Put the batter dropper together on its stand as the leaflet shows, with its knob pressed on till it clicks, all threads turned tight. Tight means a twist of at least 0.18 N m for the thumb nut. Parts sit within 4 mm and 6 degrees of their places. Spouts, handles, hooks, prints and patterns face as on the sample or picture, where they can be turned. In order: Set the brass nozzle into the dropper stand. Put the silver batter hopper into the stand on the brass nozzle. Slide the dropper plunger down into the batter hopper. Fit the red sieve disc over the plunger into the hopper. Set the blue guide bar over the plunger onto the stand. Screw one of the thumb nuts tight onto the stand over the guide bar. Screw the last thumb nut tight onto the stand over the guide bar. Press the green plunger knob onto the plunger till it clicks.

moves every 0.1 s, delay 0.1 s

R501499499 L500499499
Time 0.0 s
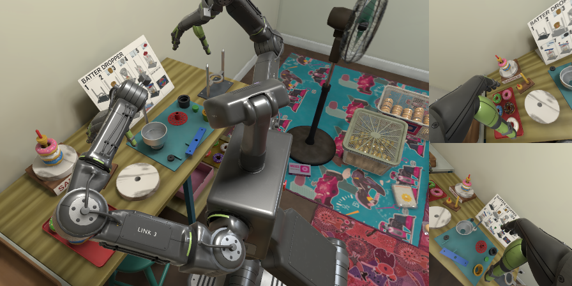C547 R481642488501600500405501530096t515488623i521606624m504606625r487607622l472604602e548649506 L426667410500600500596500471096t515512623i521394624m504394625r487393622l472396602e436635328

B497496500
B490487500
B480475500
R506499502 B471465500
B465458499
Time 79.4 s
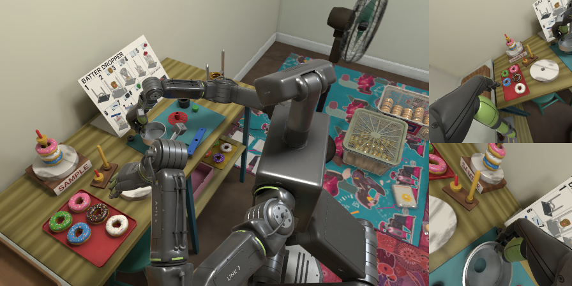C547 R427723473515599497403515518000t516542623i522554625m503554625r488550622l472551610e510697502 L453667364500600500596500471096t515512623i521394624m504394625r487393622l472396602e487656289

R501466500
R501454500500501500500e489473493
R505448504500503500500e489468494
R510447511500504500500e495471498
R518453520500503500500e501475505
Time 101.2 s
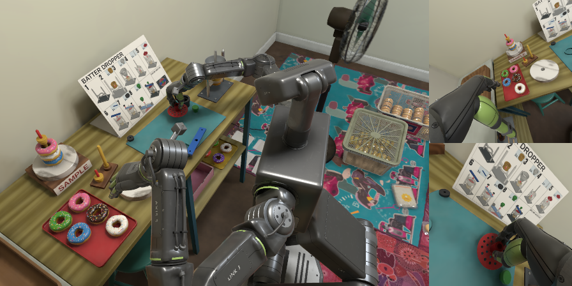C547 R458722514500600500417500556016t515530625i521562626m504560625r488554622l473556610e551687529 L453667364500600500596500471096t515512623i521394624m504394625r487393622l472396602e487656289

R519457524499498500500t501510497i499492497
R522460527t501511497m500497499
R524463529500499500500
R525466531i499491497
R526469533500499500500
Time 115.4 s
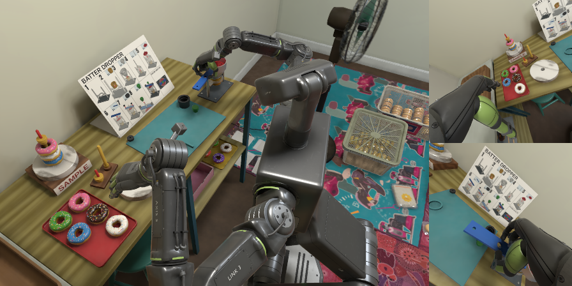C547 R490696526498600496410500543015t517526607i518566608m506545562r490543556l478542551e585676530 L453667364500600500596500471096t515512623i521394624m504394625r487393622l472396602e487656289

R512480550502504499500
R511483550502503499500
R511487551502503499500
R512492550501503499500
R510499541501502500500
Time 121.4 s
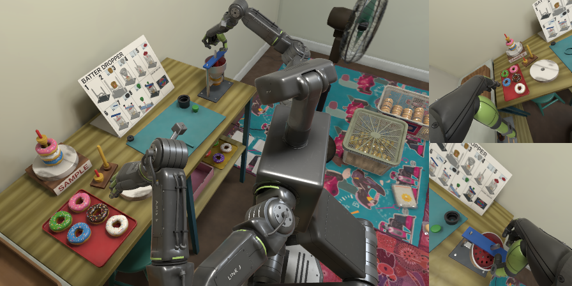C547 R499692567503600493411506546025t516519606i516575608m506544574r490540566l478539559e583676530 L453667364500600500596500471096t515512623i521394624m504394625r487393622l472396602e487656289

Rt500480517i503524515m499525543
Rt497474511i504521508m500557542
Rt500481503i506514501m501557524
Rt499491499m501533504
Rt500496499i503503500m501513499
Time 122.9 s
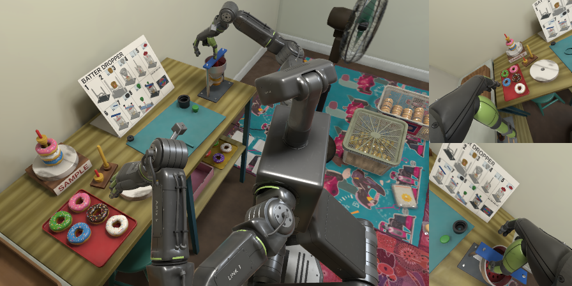C547 R488691555503600494411506545064t515508624i523586625m506588625r490540566l478539559e577676531 L453667364500600500596500471096t515512623i521394624m504394625r487393622l472396602e487656289

R465509462500497501500i500496500m500495500
R464510462501497501500t500504500m500499500
R465511463t501513499i500492499m500495499r500500498l501500498
R465511463501498501500t500504500i500498500m500497500r500500499l501500500
R465512463501497501500t500497500i500502500m500500501r500500501e461503494
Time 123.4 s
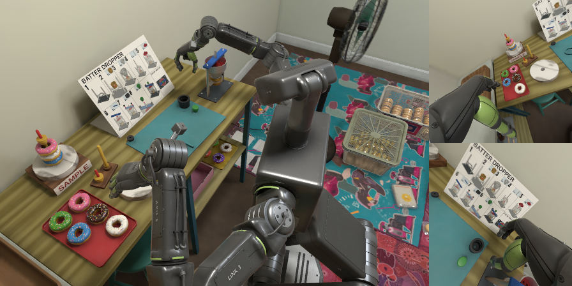C547 R468696536502600495409504541043t516520624i523577625m506579625r490540565l479539558e562678531 L453667364500600500596500471096t515512623i521394624m504394625r487393622l472396602e487656289

R465513463501497501500m500502501r500500501e461502492
R466512463501497501500
R466513463t500498500
R466514464501498501500
R466515464501497501500
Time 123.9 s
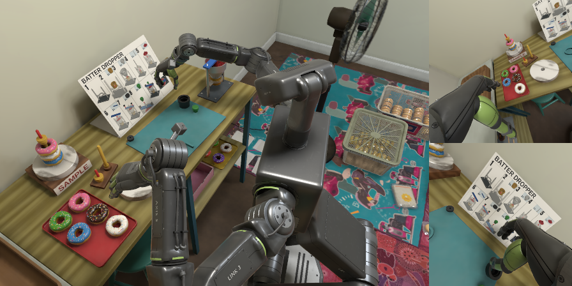C547 R448703517502600497407503536051t515514624i523580625m506580626r490540566l479539559e544680528 L453667364500600500596500471096t515512623i521394624m504394625r487393622l472396602e487656289

R466516464501497501500
R466516464501497501500
R466517464501497501500
R467518464501498501500e463504473
R468520465501498501500
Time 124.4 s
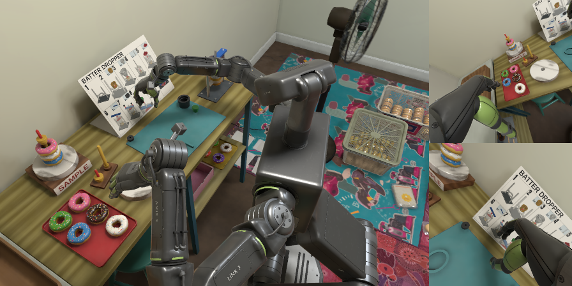C547 R429712498501600498405501531051t515514624i523580625m506580626r490540566l479539559e525684518 L453667364500600500596500471096t515512623i521394624m504394625r487393622l472396602e487656289

R468520466501497501500
R470523468500497501500
R473524471500498501500
R481524479
R490522487
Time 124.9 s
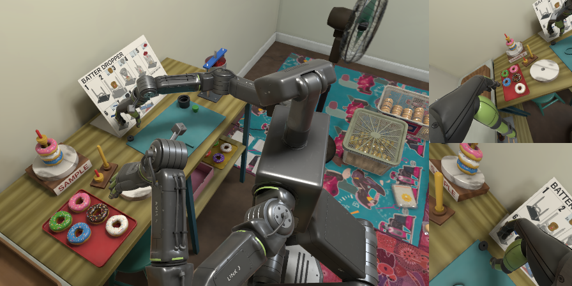C547 R412724482501600499404501527051t515514624i523580625m506580626r490540566l479539559e509687504 L453668364500600500596500471096t515512623i521394624m504394625r487393622l472396602e487656289

R497513495
R500504498
hold
R502499500500499500500
hold
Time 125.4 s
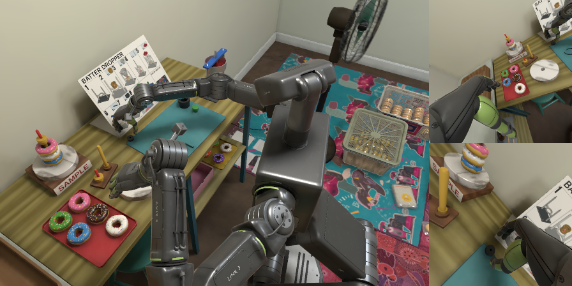C547 R409729480500600499404500527051t515514624i523580625m506580626r490540566l479539559e506690500 L453667364500600500596500471096t515512623i521394624m504394625r487393622l472396602e487656289

hold
hold
R502500500
R503500501
hold
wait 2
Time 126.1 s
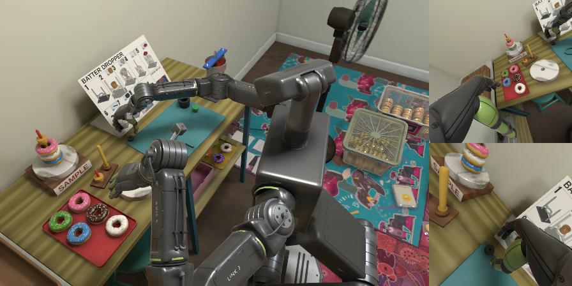C547 R410729480500600499404500527051t515514624i523580625m506580626r490540566l479539559e507690500 L453667364500600500596500471096t515512623i521394624m504394625r487393622l472396602e487656289

R502510500t500505500i500495500m500494499
R502520500
R502524500t500505500i500495500m500495500
R502520500t500504500i500496500m500496500
R503515500t500504500i500496500m500496500
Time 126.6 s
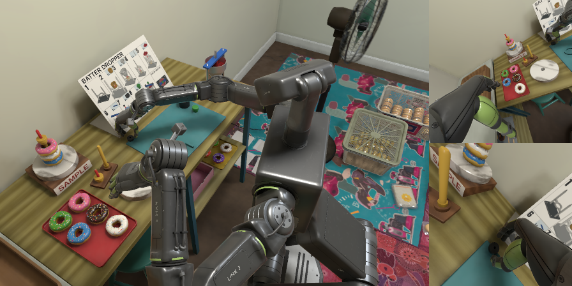C547 R410736480500600499404501527040t515519624i523575625m506574625r490540566l479539559e507693500 L453667364500600500596500471096t515512623i521394624m504394625r487393622l472396602e487656289

R502508500i500496500m500495500
R502504500t500504500i500496500m500496500
Rt500504500i500496500m500496500
Rt500504500i500496500m500495500
Rt500504500i500496500
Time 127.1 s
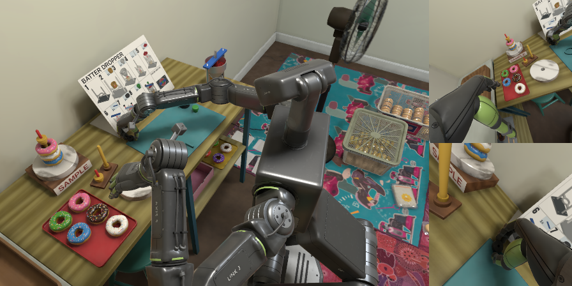C547 R410740480500600499404500527028t515525624i523568625m506567625r490540566l479539559e508695499 L453667364500600500596500471096t515512623i521394624m504394625r487393622l472396602e487656289

Rt500504500i500496500m500495500
Rt500499500i500498500m500501500
Rt500505499m500498499
Rt500510497i500497499m500496498r500500497l500500498
Rt501514497i499495499m500494498
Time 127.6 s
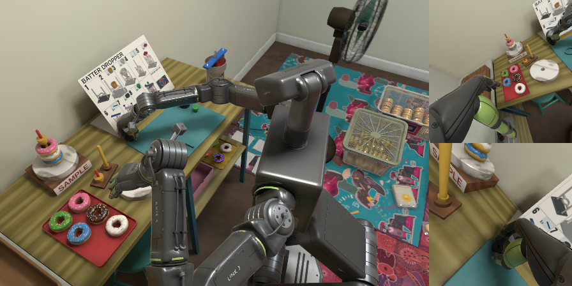C547 R410740480500600499404500527024t515526624i524566626m506564625r490540566l479539559e508695500 L453667364500600500596500471096t515512623i521394624m504394625r487393622l472396602e487656289

Ri499494498r500500497l500500497
R502498500i499493498m499493498r500500497
R503488501r500500497l501501498e497491498
R506477505r500500497l501501498
R515470514
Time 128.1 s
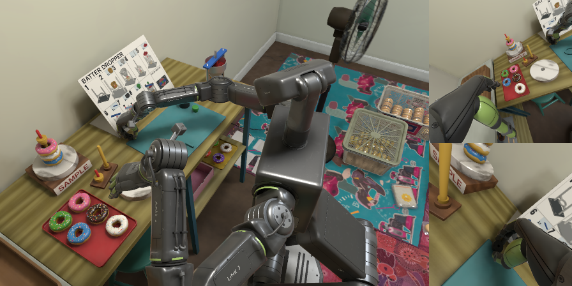C547 R410737480500600499404500526022t515527624i524565625m506563625r490540561l479540555e508694500 L453668364500600500596500471096t515512623i521394624m504394625r487393622l472396602e487656289

R524468523r500501497l500500498
R530468531
R533471533t501513497m500495498l500500498
R534473534r499501498l500501498
R534474534500499500500
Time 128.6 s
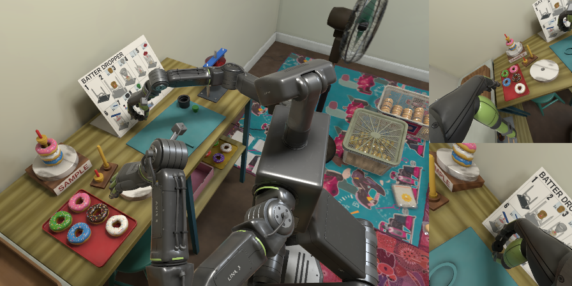C547 R424721494500600500404500526022t515527624i524565625m506563625r490541558l479541552e518688513 L453667364500600500596500471096t515512623i521394624m504394625r487393622l472396602e487656289

R534476535
R535477536r500502499e527489518
R535477536
R535478536499499499500
R535479536
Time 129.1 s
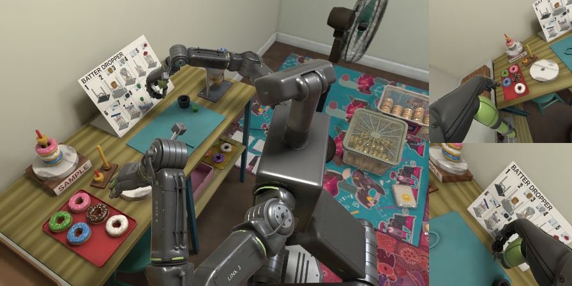C547 R442708513500600500403500525022t515527624i524565625m506563625r490543556l478541551e537683525 L453667364500600500596500471096t515512623i521394624m504394625r487393622l472396602e487656289

R536480536
R536480536
R536481536
R536482537
R536482537500499500500
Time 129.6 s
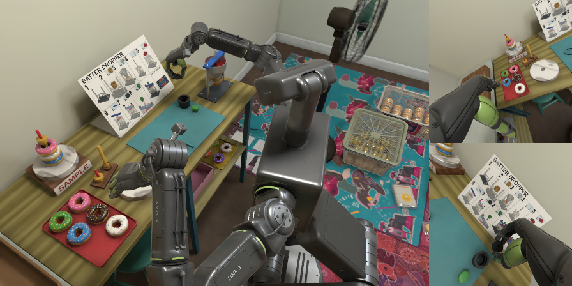C547 R461697532500600499403501525022t515527624i524565625m506563625r490543556l478541551e554679530 L453667364500600500596500471096t515512623i521394624m504394625r487393622l472396602e487656289

R537483537
R537484537
R537485537
R537486537
R537488537
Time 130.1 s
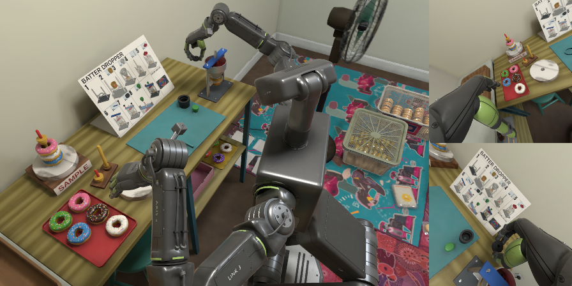C547 R480689552500600499403500523022t515527624i524565625m506563625r490543556l478541551e568677532 L453667364500600500596500471096t515512623i521394624m504394625r487393622l472396602e487656289

R537489537
R538492538500499500500e505494499
R538495538
R536502536
R532509531
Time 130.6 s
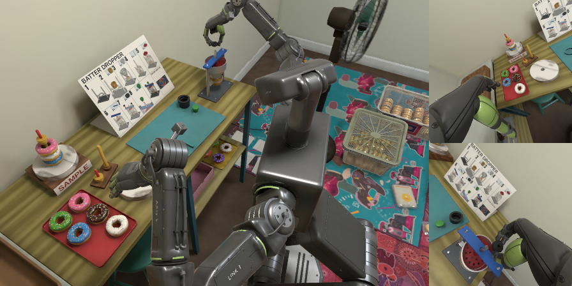C547 R500684573500600498403500523022t515527624i524565625m506563625r490543556l478541551e576675531 L453667364500600500596500471096t515512623i521394624m504394625r487393622l472396602e487656289

R522515522
R513517512501500500500
R506512504
hold
hold
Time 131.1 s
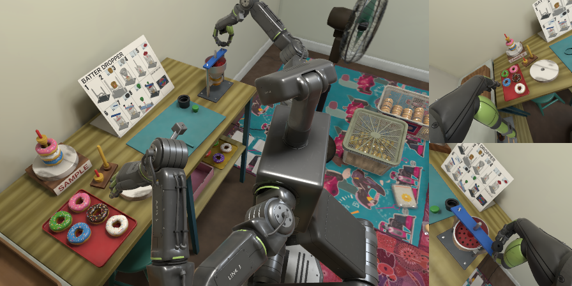C547 R509691582500600499403500522022t515527624i524565625m506563625r490543556l478541551e581675531 L453667364500600500596500471096t515512623i521394624m504394625r487393622l472396602e487656289

hold
R501500498
hold
R501501498
R500504498
R500506499499500500500
R500506499
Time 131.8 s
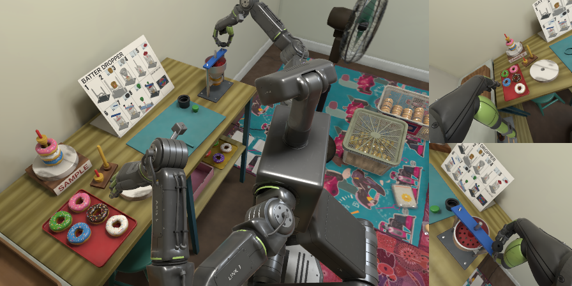C547 R508692582500600499403500522022t515527624i524565625m506563625r490543556l478541551e581676531 L453667364500600500596500471096t515512623i521394624m504394625r487393622l472396602e487656289

R500505498t500512497
R501505498
R501506499
R501506499
R501505498
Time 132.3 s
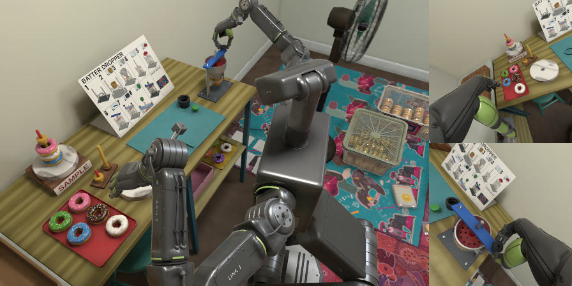C547 R508695582500600498403500522022t515527624i524565625m506564625r490543556l478541551e582676531 L453667364500600500596500471096t515512623i521394624m504394625r487393622l472396602e487656289

R501504498
R501500499
hold
hold
hold
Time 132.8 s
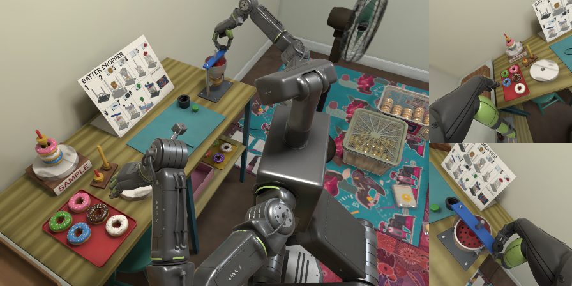C547 R508695582500600498403500522022t515527624i524565625m506563625r490543556l478541551e582676530 L453667364500600500596500471096t515512623i521394624m504394625r487393622l472396602e487656289

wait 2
R499501499t501508498i499496499m500496499
R496502499501500500500t500502500i500499500m500499500
R492502500t500499500i500502500m500502500
R489503499t500498500i500505500m500505500
R486503494t500497499i500508500m500509500r500499501l500500501
R484503489t501495499i500511500m500513500r500498504l500499503
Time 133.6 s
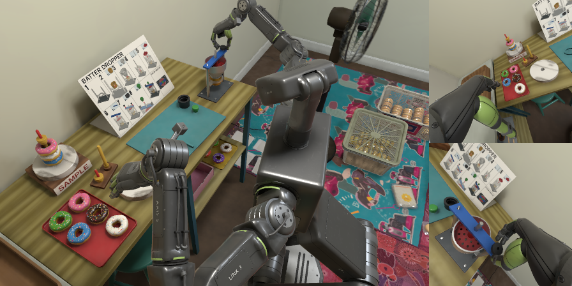C547 R506695582500600499403500523032t514519625i523567625m506565625r490543556l478541551e580676531 L454667364500600500596500471096t515512623i521394624m504394625r487393622l472396602e487656289

R480502492
R479502500r500499506l501498505
R483501509t499508499l500500503
R491501516t495510499r500500504l500500503
R504501518t492507499l500500502
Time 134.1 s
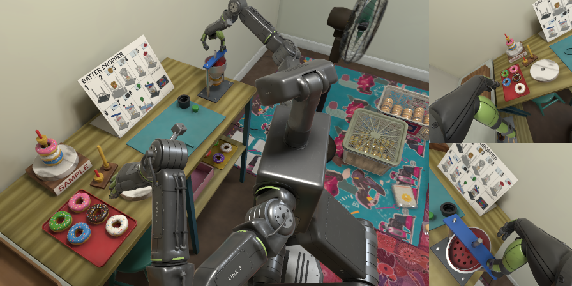C547 R496696581500600498403501523052t521511624i523578625m506578625r490541562l478540556e572677532 L453667363500600500596500471096t515512623i521394624m504394625r487393622l472396602e487656289

R514501515t492502500r500500502
R521500508t493497501l500500501
R523500498t496492501r500499501l501500501
R518500488t500490501
R510499482t502491501
